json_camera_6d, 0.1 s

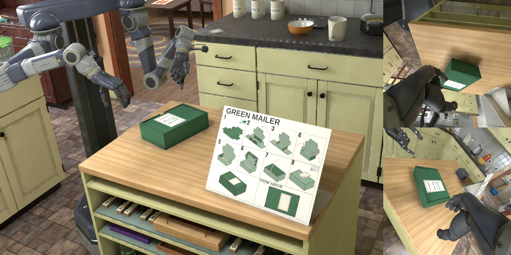R -285 -93 1752, 10 88 46, 99 -3 -14, 62, tips 15 8 124, 21 85 125, 4 86 125, -12 86 121, -28 88 109. L -32 -202 1955, 9 58 -81, 31 -79 -53, 41, tips 15 -8 124, 15 -85 126, 6 -43 75, -10 -41 66, -21 -39 59. Base. Camera 885, -9 -88 -46
{"right": {"position": [-0.285, -0.093, 1.752], "rotation": [0.110, -0.472, 0.875, 0.989, -0.034, -0.143], "gripper": 0.062, "thumb": [0.015, 0.008, 0.124], "index": [0.021, 0.085, 0.125], "middle": [0.004, 0.086, 0.125], "ring": [-0.012, 0.086, 0.121], "little": [-0.028, 0.088, 0.109]}, "left": {"position": [-0.032, -0.202, 1.955], "rotation": [0.946, 0.203, 0.252, 0.310, -0.791, -0.528], "gripper": 0.041, "thumb": [0.015, -0.008, 0.124], "index": [0.015, -0.085, 0.126], "middle": [0.006, -0.043, 0.075], "ring": [-0.010, -0.041, 0.066], "little": [-0.021, -0.039, 0.059]}, "base": [0.000, 0.000, 0.000]}

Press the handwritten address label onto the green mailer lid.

{"done": true}
